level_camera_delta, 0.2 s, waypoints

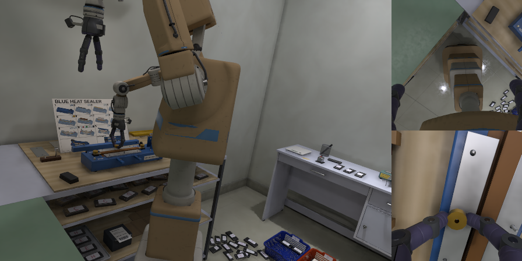R -351 507 1384, 0 100 0, 81 0 -58, 17, tips 0 -17 146, 0 17 146. L -329 76 897, 0 100 0, 3 0 100, 126, tips 0 75 146, 0 -74 147. Base. Camera 600, 4 25 97, 99 -15 0

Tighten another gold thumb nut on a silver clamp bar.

R501500499500559500485t500519491i500472486 L500500500
